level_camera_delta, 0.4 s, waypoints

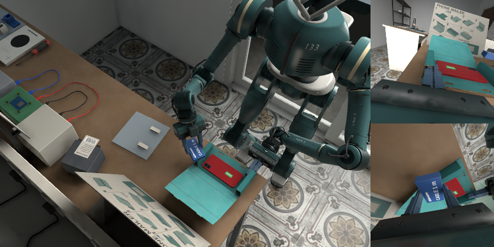R 11 1113 664, 17 91 -37, 90 1 43, 48. L 221 1171 581, -63 6 -77, -78 -1 63, 2. Base. Camera 1193, -2 82 57, 100 2 0

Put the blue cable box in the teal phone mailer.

R588503452500459499494 L501503500501500499498
